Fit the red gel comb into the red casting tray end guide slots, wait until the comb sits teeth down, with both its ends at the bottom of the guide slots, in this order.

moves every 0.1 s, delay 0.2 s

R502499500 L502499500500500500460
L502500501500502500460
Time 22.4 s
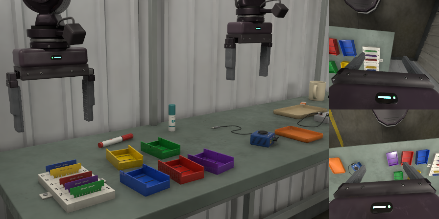C512 R553527462500600500420500441110e627449460 L456540395500600500420500441110e472460324

L501501504500505500460
R501500499 L501504509500510500500e503491515
L501506513500515500460e505485521
L500507517500520501460e505489525
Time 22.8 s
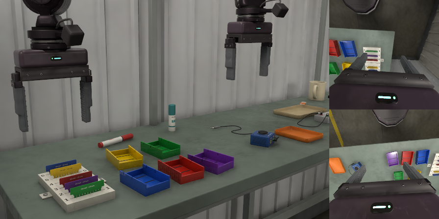C512 R553527462500600500420500441110e626449460 L456541397501600500415501448083e472458327

L500510521500523501460e504497528
L500512523500525500460e504502529
L500512524500527500460
L500512523500527500500
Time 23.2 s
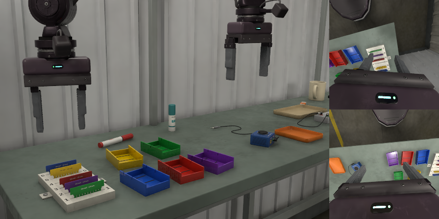C512 R553527462500600500420500441110e626449460 L455545407500600500402500480047e474455338

L500511523501526500500
L501512522501526500500
L501514521500527501500
L500516520501527501500e508515529
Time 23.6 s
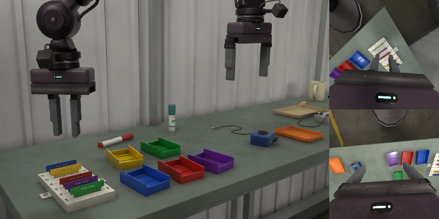C512 R553527462500600500420500441110e626449460 L455551417501600499402501521022e477457350

L500518518501526500500e507519525
L500520515500526500500e508521524
L500521513500526501500e508522522
L501521509500524501500e507521518
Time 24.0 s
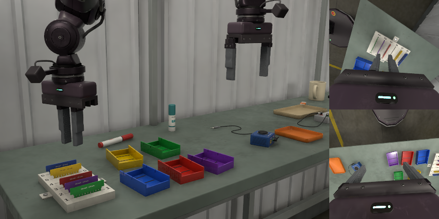C512 R553528462500600500419500441110e626449460 L454560426501600499419501559022e480464360

L501519505501520500500e506518513
L501518502501513500500e505515510
L501516500e505513509
L501511500e504510508
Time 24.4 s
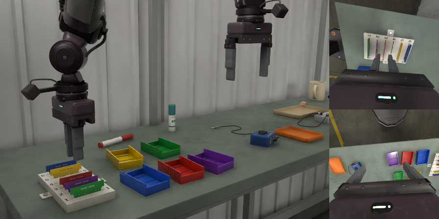C512 R553528462500600500420500441110e627449460 L454569429500600500440500580022e482471364

Le504506506
hold
hold
hold
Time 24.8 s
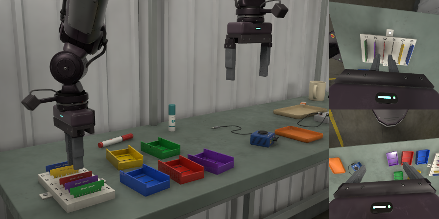C512 R553528462500600500419500441110e627449460 L454572429500600500440500580022e483473365

L501499498500501500500
L501500498
L502504498
L502509498
L501512498
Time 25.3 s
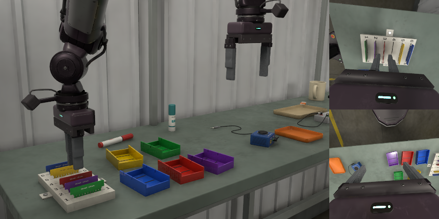C512 R553527462500600500420500441110e626449460 L454573429500600500441500581022e482473365

L501513498e504514506
L502511498e503516505
L502507498e503512505
L501503498e504508504
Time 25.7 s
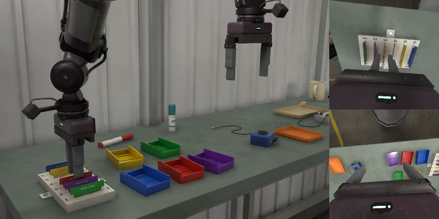C512 R553527462500600500420500441110e626449460 L454578429500600500441500581022e483478366

hold
hold
hold
hold
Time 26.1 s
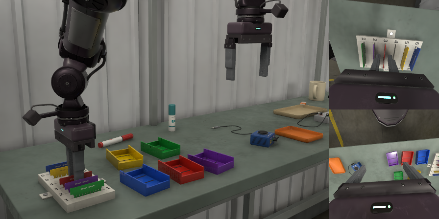C512 R553527462500600500420500441110e626449460 L454580429500600500441500581022e483479366

hold
L502499498
L503498497
hold
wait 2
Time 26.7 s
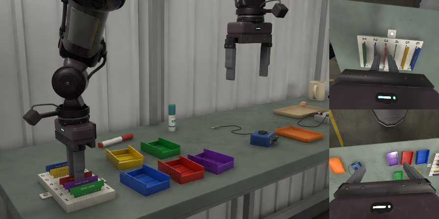C512 R553527462500600500420500441110e626449460 L454580428500600500441500581022e482479365

L501499500
hold
L501499500
hold
hold
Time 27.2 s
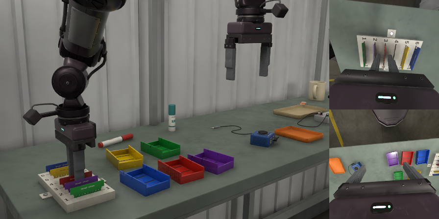C512 R553527462500600500420500441110e626449460 L454579429500600500441500581022e483479366

L501499498
L501499498500500501478
hold
L501499499500500500500
hold
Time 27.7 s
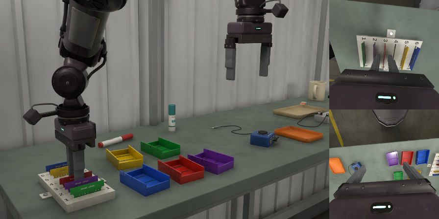C512 R553527462500600500420500441110e626449460 L454580429499600500441500581022e483479366

hold
hold
hold
hold
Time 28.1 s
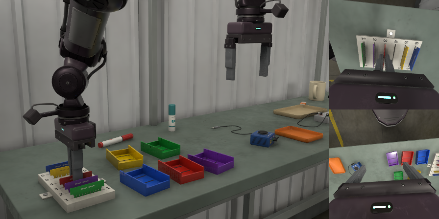C512 R553527462500600500420500441110e626449460 L454580429500600500441500581001e483479366

L502498498
L502493498
L502486499
L504477500
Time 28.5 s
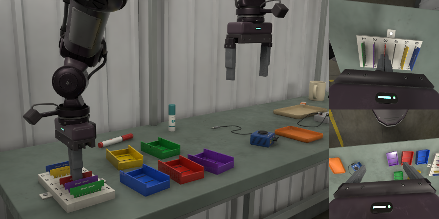C512 R553528462500600500420500441110e626449460 L454579429500600500441500581000e483478366

L508471502
L521476510500501500500
L534485518
L541494523500501500500
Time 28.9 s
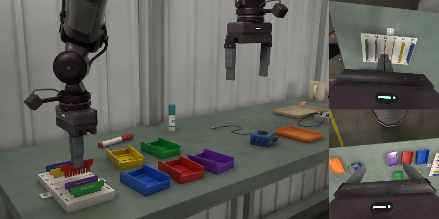C512 R553527462500600500420500441110e626449460 L456569430499600500441500581001e482473365

L543499524500502500500
L544501523e519502524
L543500523500501500500
L542500523500502500500
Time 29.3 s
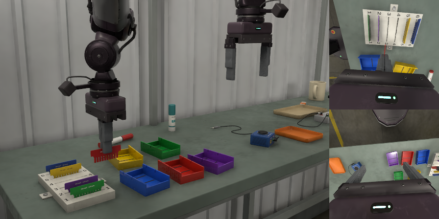C512 R553528462500600500420500441110e626449460 L474567441500600500443500582000e488472372

L542501522
L542500523500501500500
L541501522500501500500
L536505519
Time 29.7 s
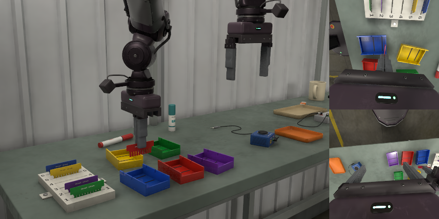C512 R553527462500600500420500441110e626449460 L493568452500600500445500583000e498474382

L528509514501501500500
L516511507
L506511501
L501507499
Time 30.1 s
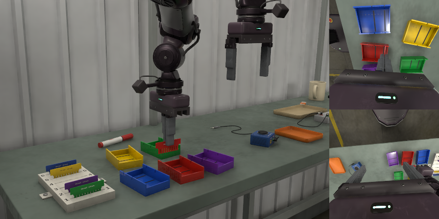C512 R554528462500600500419500441110e626449460 L507571460500600500446500584000e508478389

hold
hold
hold
hold
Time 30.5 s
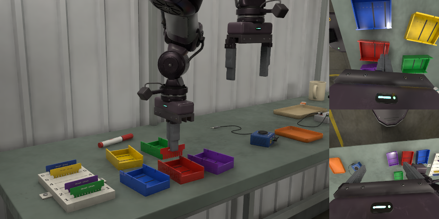C512 R554527462500600500420500441110e626449460 L508573461500600500446500584000e508479389

L500499497
L499499497
L499499497
L499499497
hold
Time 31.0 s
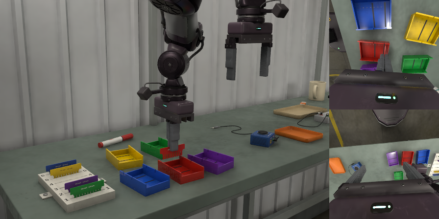C512 R554528462500600500420500441110e626449460 L508573460500600500446500584000e508479389

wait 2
L501501497
L502503498
L502504498
L502504498
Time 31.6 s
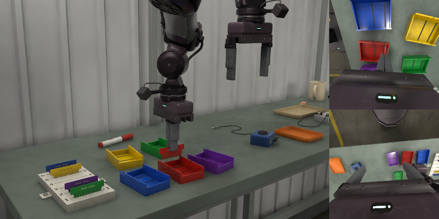C512 R554527462500600500420500441110e626449460 L508574460500600500446500584000e508480389

L501504498500499500500
L501504497
L500504497
L500504498
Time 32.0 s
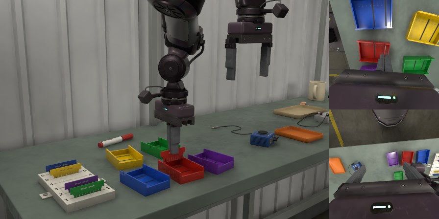C512 R554528462500600500420500441110e626449460 L508576460500600500445500584000e509481390

L500504498
L500504497
L501504497
L501504497
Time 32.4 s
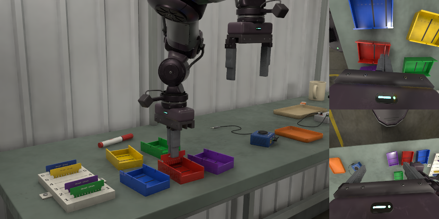C512 R554528462500600500420500441110e626449460 L508578460500600500445500584000e510483390

L501505497
L500504498
L500502498
hold
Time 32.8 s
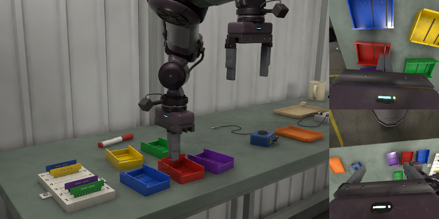C512 R554527462500600500420500441110e626449460 L508581460500600500445500584000e511484390

hold
L500501497500500500520
hold
hold
hold
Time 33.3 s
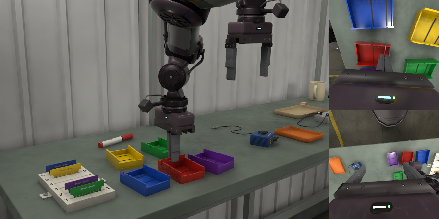C512 R554527462500600500420500441110e626449460 L508581460500600500445500584000e511484390

hold
hold
L500497497
L500494497
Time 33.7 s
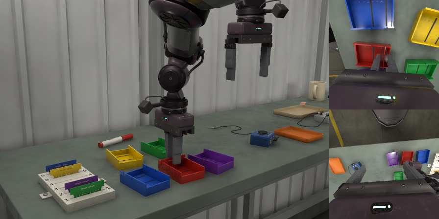C512 R554528462500600500420500441110e626449460 L508581460500600500445500584020e511485390

L500490497
L500483498
L501476498
L501470498e498480501
